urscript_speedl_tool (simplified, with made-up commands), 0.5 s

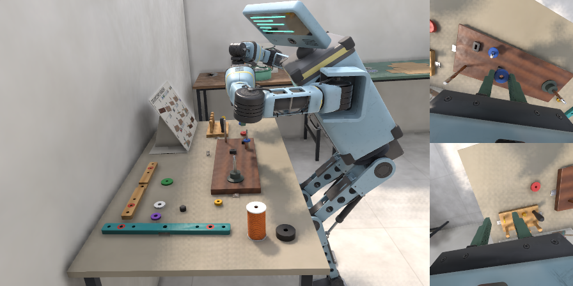R 104 405 1713, 0 100 -1, -6 -1 -100, 46. L 85 451 1304, 0 100 0, 10 0 -99, 30. Base. Camera 617, -3 38 92, 100 7 0

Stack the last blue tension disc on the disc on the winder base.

right: speedl(in_tool([0.000, 0.000, 0.000, 0.00, 0.00, 0.00]), a=5)
right: rq_move(149)
left: speedl(in_tool([0.043, -0.051, 0.053, 0.01, 0.01, -0.03]), a=5)
left: rq_move(255)
set_base([0.000, 0.000, 0.000])
